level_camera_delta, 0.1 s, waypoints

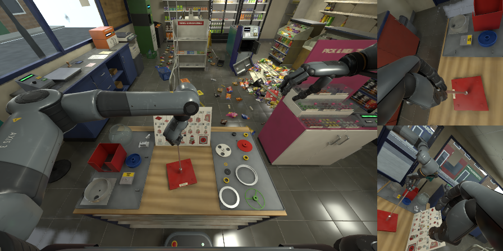R 360 240 387, -40 91 8, -90 -40 17, 35, tips 17 21 124, 26 72 125, 6 72 124, -13 41 67. L -48 446 349, 23 95 21, 71 -31 63, 0, tips 18 -43 122, 24 -57 124, 6 -49 123, -14 -43 57. Base. Head 0 46. Camera 813, 0 72 69, 100 0 0

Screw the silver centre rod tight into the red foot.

R500500499498501500501t500499500i500500500m500500500r500500500 L500499499500499500509t498512501i501493500m500487501r500502508
